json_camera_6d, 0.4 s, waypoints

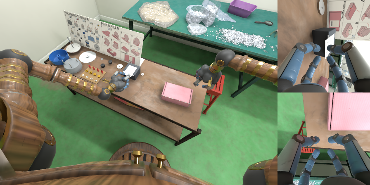R 444 -73 854, 7 34 94, -43 -84 34, 44, tips 0 -32 179, 32 0 179, 0 32 179, -32 0 179. L -109 -125 984, 40 -48 78, -50 -83 -25, 36, tips 0 28 179, 28 0 179, 0 -27 179, -28 0 179. Base. Camera 856, 0 -52 -85
{"right": {"position": [0.444, -0.073, 0.854], "rotation": [-0.901, 0.425, -0.083, -0.427, -0.839, 0.336], "gripper": 0.044, "thumb": [0.000, -0.032, 0.179], "index": [0.032, 0.000, 0.179], "middle": [0.000, 0.032, 0.179], "ring": [-0.032, 0.000, 0.179]}, "left": {"position": [-0.109, -0.125, 0.984], "rotation": [-0.768, 0.290, 0.571, -0.500, -0.829, -0.250], "gripper": 0.036, "thumb": [0.000, 0.028, 0.179], "index": [0.028, 0.000, 0.179], "middle": [0.000, -0.027, 0.179], "ring": [-0.028, 0.000, 0.179]}, "base": [0.000, 0.000, 0.000]}

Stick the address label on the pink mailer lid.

{"right": {"position": [0.444, -0.073, 0.854], "rotation": [-0.901, 0.425, -0.083, -0.427, -0.839, 0.337], "gripper": 0.044, "thumb": [0.000, -0.032, 0.179], "index": [0.032, 0.000, 0.179], "middle": [0.000, 0.031, 0.179], "ring": [-0.031, 0.000, 0.179]}, "left": {"position": [-0.094, -0.150, 1.003], "rotation": [-0.768, 0.290, 0.571, -0.499, -0.830, -0.250], "gripper": 0.036, "thumb": [0.000, 0.028, 0.179], "index": [0.028, 0.000, 0.179], "middle": [0.000, -0.028, 0.179], "ring": [-0.028, 0.000, 0.179]}, "base": [0.000, 0.000, 0.000]}
